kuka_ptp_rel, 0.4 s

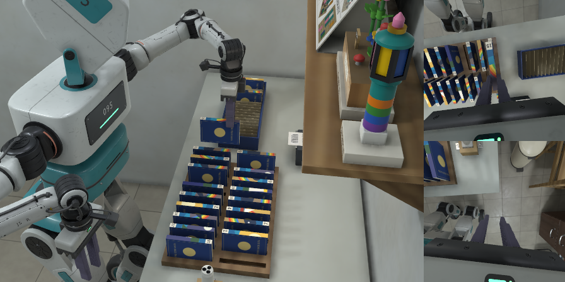R joints 94 93 -80 139 100 -99 47, 269 -349 181, 0 0 -100, 0 -100 0, 32. L joints 108 64 -94 113 102 -97 -118, 404 296 217, 0 -1 -100, -21 98 -1, 14. Torso joints 321. Base. Camera 841 -971 1191, -29 73 -62, 93 36 -1

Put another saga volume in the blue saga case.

R: PTP_REL {A1 -0.01, A2 -0.02, A3 0.02, A4 0.02, A5 0.00, A6 -0.01, A7 0.05}
L: PTP_REL {A1 0.22, A2 12.75, A3 -0.04, A4 -8.93, A5 -4.65, A6 -4.14, A7 -21.57}
L: GRIP(0.1)
